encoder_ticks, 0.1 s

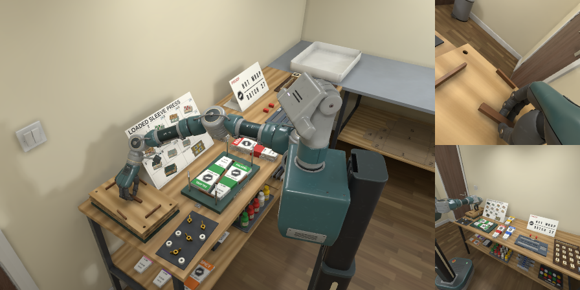R joints 85 22 -115 40 -33 55 104, 697 -114 77, 0 0 -100, 30 95 0, 7, tips 16 37 122, 23 60 124, 6 59 124, -10 40 59, -21 40 53. Torso joints 712. Base. Camera 128 706 1062, 20 -77 -61, -97 -24 0
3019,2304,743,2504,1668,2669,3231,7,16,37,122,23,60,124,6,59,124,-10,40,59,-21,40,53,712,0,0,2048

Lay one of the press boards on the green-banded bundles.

3032,2291,755,2472,1670,2734,3193,0,17,49,118,23,53,122,6,52,121,-10,41,57,-21,41,52,712,0,0,2048
